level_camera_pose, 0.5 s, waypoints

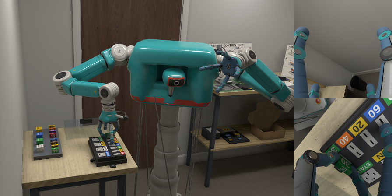R -147 657 1345, 0 100 0, -95 0 -32, 22, tips 0 -17 121, 76 0 121, 0 18 121, -76 0 121. L 280 286 1154, -67 11 -73, -73 5 68, 126, tips 0 73 123, 73 0 123, 0 -73 123, -73 0 123. Base. Camera 705, 2 33 94, 100 -5 0
R463664586500600500405500468022t500500500i500500500m500500500r500500500 L570571538433511427427505568126t500500500i500500500m500500500r500500500 B500500500

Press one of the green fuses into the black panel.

R462658586500600500405500468026t500498500i502500499m500503500r499500500 L570571539433511427427506568126
